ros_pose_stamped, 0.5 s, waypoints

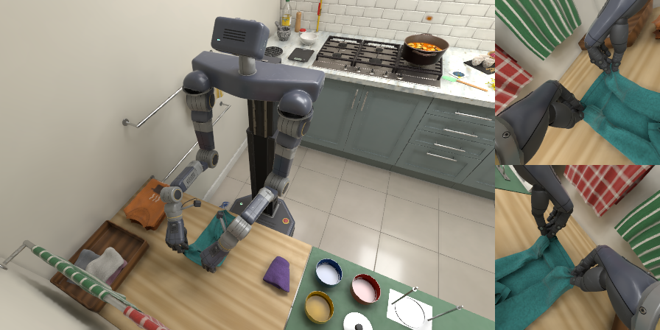R 555 -73 890, 7 12 -99, 88 46 11, 0, tips 15 38 126, 20 53 126, 5 53 126, -13 47 122, -28 49 109. L 565 58 890, 6 -12 -99, -84 53 -12, 0, tips 14 -40 124, 20 -53 126, 4 -49 124, -13 -47 122, -28 -49 109. Base. Camera 813 411 1899, -58 -33 -75, -44 90 -6
right_pose: {position: {x: 0.5555, y: -0.0728, z: 0.8899}, orientation: {x: -0.513, y: -0.856, z: -0.067, w: 0.001}}
right_gripper: {position: 0.0000}
right_thumb: {thumb_x: 0.0150, thumb_y: 0.0384, thumb_z: 0.1258}
right_index: {index_x: 0.0200, index_y: 0.0526, index_z: 0.1263}
right_middle: {middle_x: 0.0046, middle_y: 0.0532, middle_z: 0.1257}
right_ring: {ring_x: -0.0126, ring_y: 0.0474, ring_z: 0.1220}
right_little: {little_x: -0.0280, little_y: 0.0492, little_z: 0.1092}
left_pose: {position: {x: 0.5649, y: 0.0576, z: 0.8898}, orientation: {x: 0.479, y: -0.875, z: 0.069, w: 0.004}}
left_gripper: {position: 0.0000}
left_thumb: {thumb_x: 0.0140, thumb_y: -0.0401, thumb_z: 0.1243}
left_index: {index_x: 0.0196, index_y: -0.0531, index_z: 0.1262}
left_middle: {middle_x: 0.0037, middle_y: -0.0488, middle_z: 0.1241}
left_ring: {ring_x: -0.0128, ring_y: -0.0470, ring_z: 0.1220}
left_little: {little_x: -0.0277, little_y: -0.0494, little_z: 0.1093}
base: {forward: 0.0000, left: 0.0000, turn_left: 0.000}

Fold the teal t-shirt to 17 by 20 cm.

right_pose: {position: {x: 0.5285, y: -0.0713, z: 0.9158}, orientation: {x: -0.512, y: -0.855, z: -0.079, w: -0.018}}
right_thumb: {thumb_x: 0.0185, thumb_y: 0.0725, thumb_z: 0.1102}
right_index: {index_x: 0.0194, index_y: 0.0331, index_z: 0.1179}
right_middle: {middle_x: 0.0049, middle_y: 0.0443, middle_z: 0.1212}
right_ring: {ring_x: -0.0126, ring_y: 0.0471, ring_z: 0.1219}
right_little: {little_x: -0.0278, little_y: 0.0497, little_z: 0.1091}
left_pose: {position: {x: 0.5370, y: 0.0570, z: 0.9165}, orientation: {x: 0.478, y: -0.875, z: 0.080, w: -0.013}}
left_thumb: {thumb_x: 0.0185, thumb_y: -0.0685, thumb_z: 0.1109}
left_index: {index_x: 0.0195, index_y: -0.0343, index_z: 0.1179}
left_middle: {middle_x: 0.0050, middle_y: -0.0426, middle_z: 0.1209}
left_ring: {ring_x: -0.0128, ring_y: -0.0477, ring_z: 0.1220}
base: {forward: 0.0001, left: 0.0000, turn_left: 0.000}
